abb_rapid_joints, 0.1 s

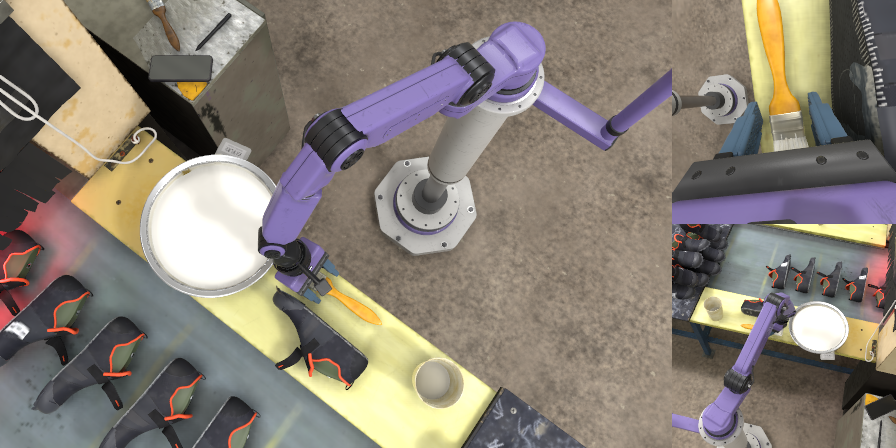R joints 17 -3 60 94 39 42 40, 516 -48 21, -3 44 -90, 100 6 0, 56. Camera 598 60 1108, -18 -14 -97, -60 80 -1
MoveAbsJ [17.3,-2.7,59.6,94.1,38.6,41.8,39.5], vmax, fine, tool0;
g_MoveTo 56.0;

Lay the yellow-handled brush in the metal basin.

MoveAbsJ [17.3,-2.7,59.6,94.2,38.6,41.7,39.5], vmax, fine, tool0;
